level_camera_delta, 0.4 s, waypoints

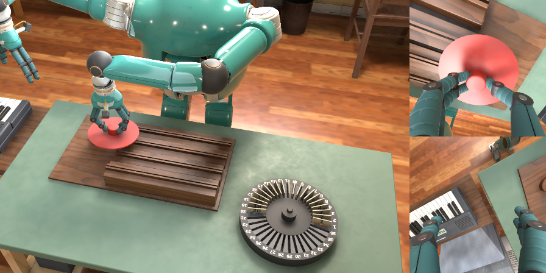R -587 846 1141, 0 100 0, 80 0 -60, 126, tips 0 -75 146, 12 74 147, -12 74 147. L -278 941 972, -1 100 0, -100 -1 -6, 26, tips 0 21 145, 12 -22 146, -12 -22 146. Base. Camera 1039, 0 71 70, 100 0 0

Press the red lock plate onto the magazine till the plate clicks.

R500500500i500500500m500500500 L611490439500500499484t500467482i500526489m500528489 B500500500
